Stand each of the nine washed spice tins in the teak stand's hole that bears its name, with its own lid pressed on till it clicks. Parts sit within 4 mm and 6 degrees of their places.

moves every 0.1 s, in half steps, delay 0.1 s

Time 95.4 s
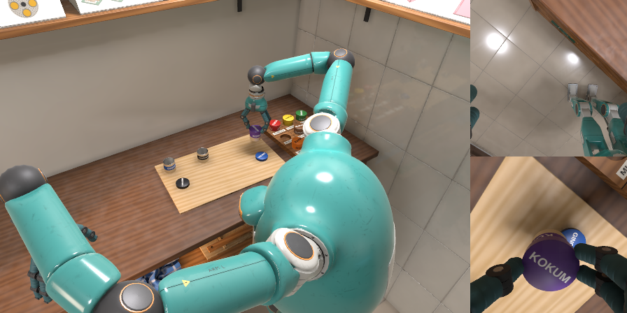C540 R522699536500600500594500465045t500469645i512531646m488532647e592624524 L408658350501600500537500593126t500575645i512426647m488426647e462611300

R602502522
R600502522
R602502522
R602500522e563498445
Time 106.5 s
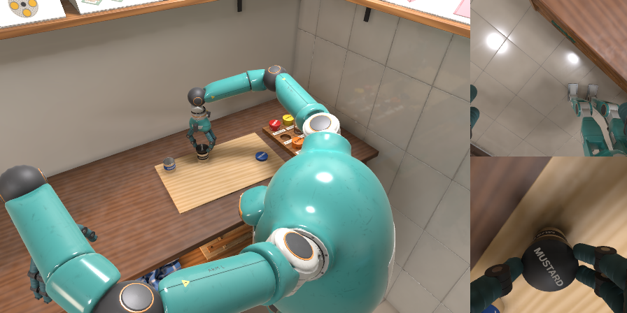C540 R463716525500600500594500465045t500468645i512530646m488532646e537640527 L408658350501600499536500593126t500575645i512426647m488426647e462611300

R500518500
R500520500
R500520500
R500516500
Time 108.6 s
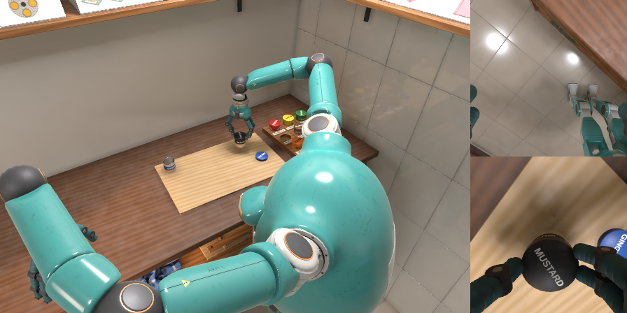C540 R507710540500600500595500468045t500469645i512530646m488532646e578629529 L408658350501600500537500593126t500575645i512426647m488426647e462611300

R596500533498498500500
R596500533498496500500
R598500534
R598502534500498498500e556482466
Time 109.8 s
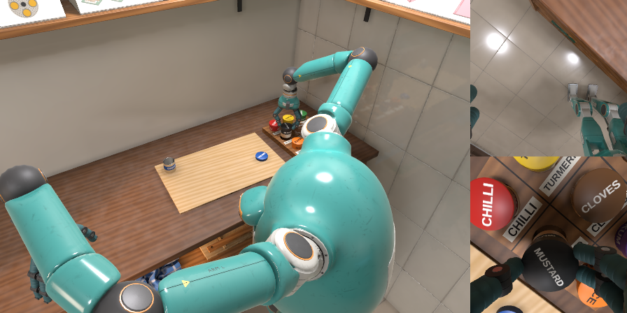C540 R557711558500600500596500473045t500469645i512530646m488532646e607619514 L408658350501600500536500593126t500575645i512426647m488426647e462611300

hold
R500510502
R499518504
R500522502
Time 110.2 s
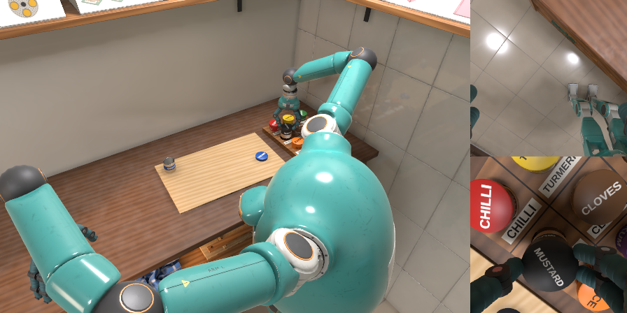C540 R557713558501600500596499473045t500469645i512530646m488532646e607619514 L408658350501600500537500593126t500575645i512426647m488426647e462611300

R500522500500500502500
R500520500
R500520500
R500516500
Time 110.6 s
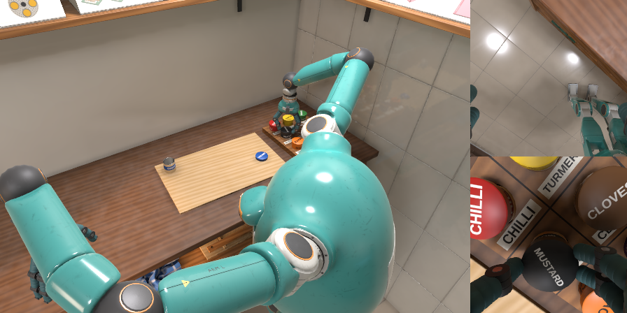C540 R557718558500600500596500473045t500469645i512530646m488532646e605620515 L408658350501600499537500593126t500575645i512426647m488426647e462611300

R500510500
R500504500
hold
hold
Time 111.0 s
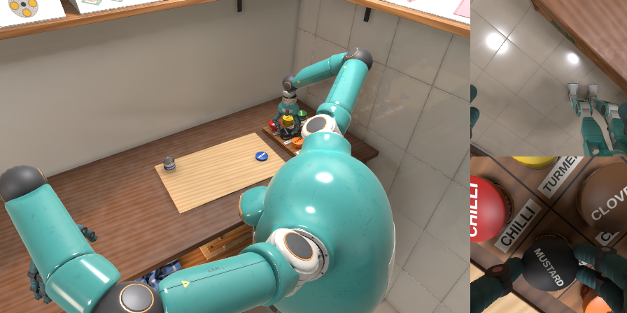C540 R557719558500600500596500473045t500469645i512530646m488532646e604620516 L408658350501600500537500593126t500575645i512426647m488426647e462611300

Rt500517495i500487497m500486497
Rt500506499i500495499m500495499
R500500500t500499500i500501500m500501500
R500496500t500498500i500502500m500502500
R496488497t500497500i500503500m500503500
R489478490t500496500i500504500m500504500
R474476472t500491500i500509500m500508500
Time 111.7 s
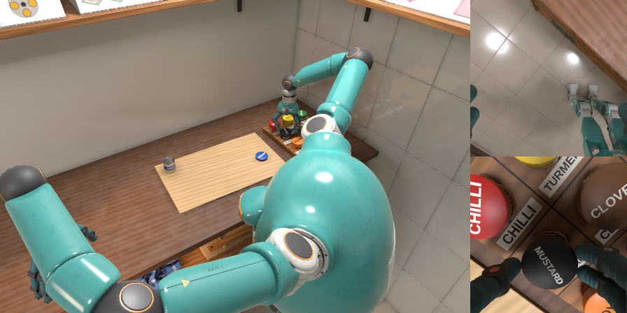C540 R556718558500600500596500473051t500465645i512533646m488535646e604620516 L408658350501600499537500593126t500575645i512426647m488426647e462611300

R459480453t500493500m500506500
R443486440
R432492430
R429496426500500498500m500501500
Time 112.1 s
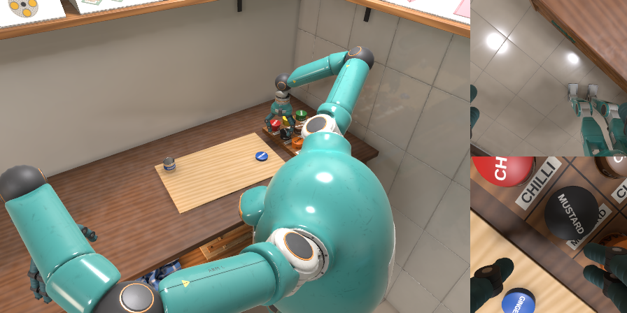C540 R546713547500600500596500473065t500458645i512541646m488541646e604619515 L408658350501600499537500593126t500575645i512426647m488426647e462611300

R430500428
R437502435
R448504447
R462504461
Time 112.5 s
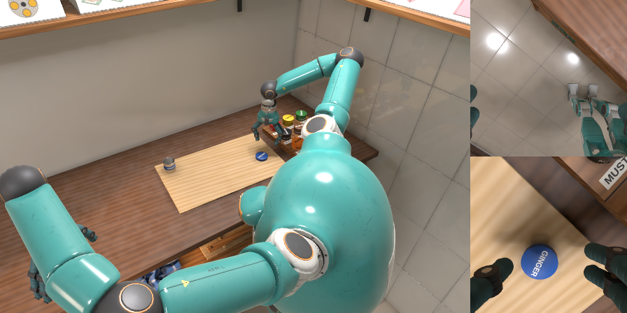C540 R531713531500600500596500473066t500458645i512541646m488541646e598621520 L408658350501600499537500593126t500575645i512426647m488426647e462611300

R476506474
R488504486
hold
hold
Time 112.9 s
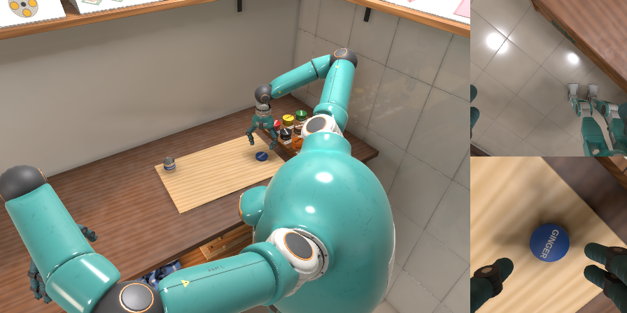C540 R527714527500600500596500473066t500458645i512541646m488541646e594623523 L408658350501600499537500593126t500575645i512426647m488426647e462611300

hold
R500518502t500502500i500498500m500498500
R500538502t500510500i500493500m500493500
R500548502t500503500i500498500m500498500
R500546502t500511499i500491499m500491499
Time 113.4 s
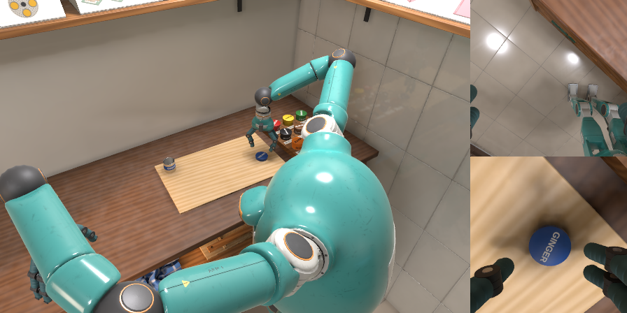C540 R527718527500600500596500473062t500460645i512539646m488540647e592624524 L408658350501600500536500593126t500575645i512426647m488426647e462611300

R500540500t500498500i500499500m500499500
R500532498i500500501
R500522500i500503501m500503501
R500514500m500502500
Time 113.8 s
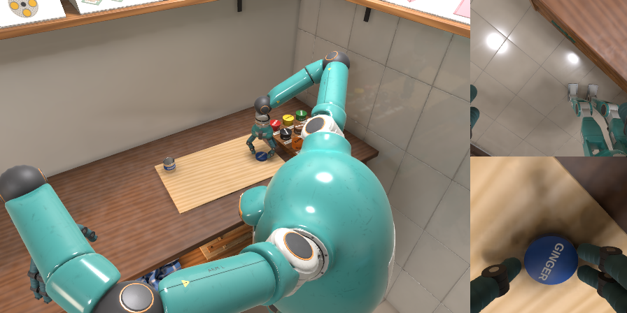C540 R527727527500600500596500473053t500464645i512535646m488535646e589627526 L408658350501600499537500593126t500575645i512426647m488426647e462611300

R500506500
hold
hold
Rt500505500i500495500m500495500
Rm500490500
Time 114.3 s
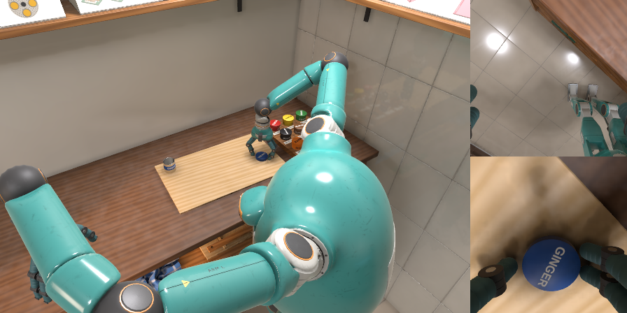C540 R527729527500600500596500473057t500462645i512537647m488537646e588628526 L408658350501600500536500593126t500575645i512426647m488426647e462611300

Rm500495500
Rt500505500i500495500m500495500
Rt500500501i500495500m500501500
Rt500499500i500495500
Rt500505499i500497499m500496499
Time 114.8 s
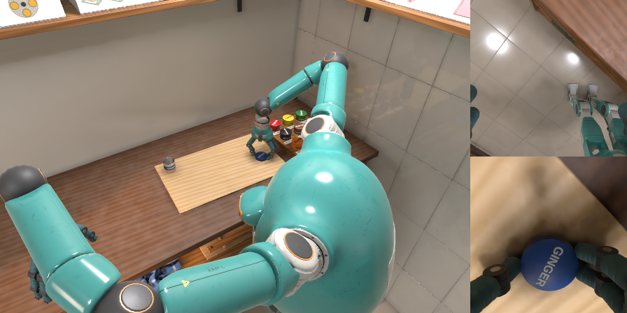C540 R527729527500600500596500473049t500466646i512532647m488533647e588628526 L408658350501600499537500593126t500575645i512426647m488426647e462611300

Rt500515497i500491498m500489498
Rt500524493i500485496m500483496
Rt500524493i500483496m500482496
R500492500t500524492i500482495m500481495
R500476500t500523493m500480495
R488460498
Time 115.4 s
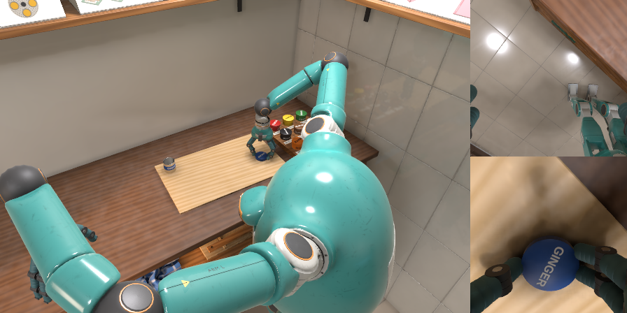C540 R527728527500600500596500473045t500469645i512530647m488532646e588627526 L408658350501600499537500593126t500575645i512426647m488426647e462611300

R471448493
R447444490
R423448486
R407458483e434518522
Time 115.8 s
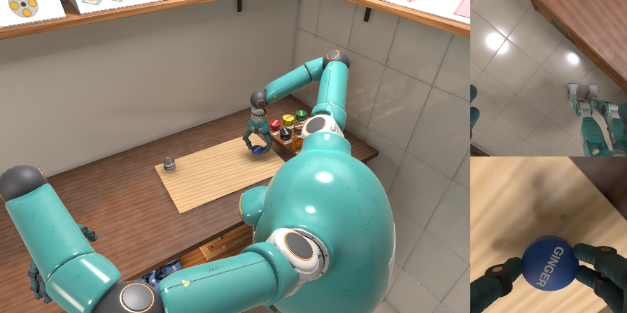C540 R520718526500600500596500473045t500469645i512530646m488531646e588626526 L408658350501600499537500593126t500575645i512426647m488426647e462611300

R400470482e416518521
R396482481
R396492481
R396498481
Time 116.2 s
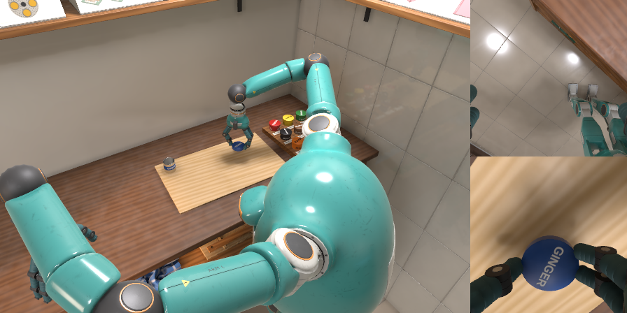C540 R498711522500600500596500473045t500469645i512530646m488531646e570631531 L408658350500600500537500593126t500575645i512426647m488426647e462611300

R394498481
R394498481
R396500479
R394500479e401514472
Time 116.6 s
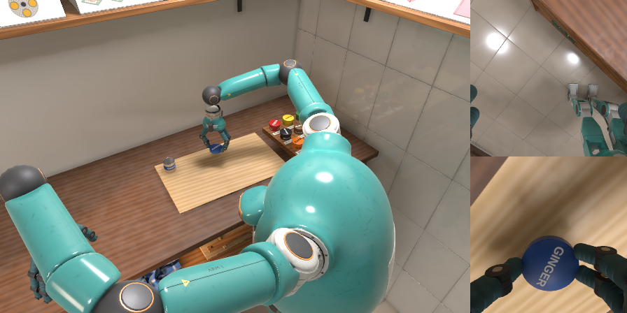C540 R475710518501600499596499473045t500469645i512530646m488531646e547637530 L408658350501600499537500593126t500575645i512426647m488426647e462611300

R394500481
R394500481
R396502479
R402502480
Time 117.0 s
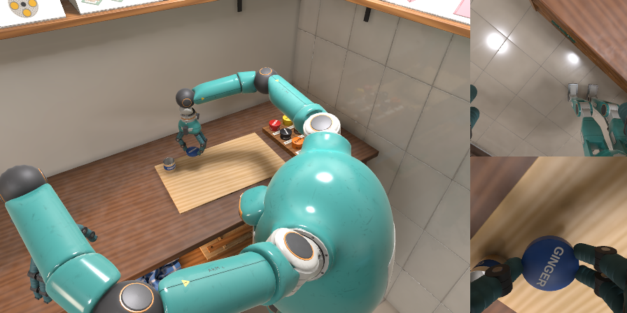C540 R452711513501600500596499473045t500469645i512530646m488531646e525641522 L408658350501600499537500593126t500575645i512426647m488426647e462611300

R417502485
R435504490
R457506493
R474504496
